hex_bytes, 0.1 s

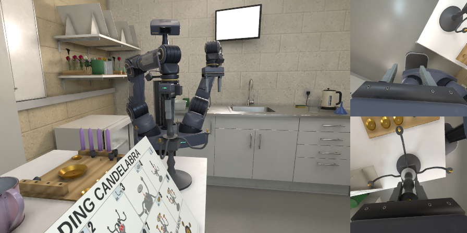R -20 153 776, 0 100 0, 30 0 95, 33. L 204 86 1112, 2 99 -11, -97 0 -22, 60. Base. Camera 1330, 0 20 98, 100 1 0

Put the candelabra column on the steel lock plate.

8008008008008008009A4800800800800800800740800800800
